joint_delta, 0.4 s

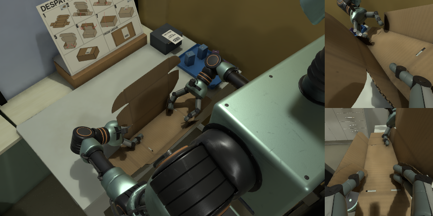R joints 11 6 75 63 -97 -10, 441 -87 42, -14 84 -53, 99 16 1, 65, tips 0 -42 146, 12 40 147, -12 41 146. L joints 15 6 65 69 -89 -51, 480 83 32, -2 -89 -46, -76 31 -57, 48, tips 0 32 144, 12 -33 147, -12 -33 146. Torso joints 716. Base. Camera -22 375 926, 47 -38 -80, -60 -80 3

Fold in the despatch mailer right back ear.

R568550386542491313484t500510499i500492499m500493500 L497499486495510483522t500523502i500503499m500500500 T499 B500500500
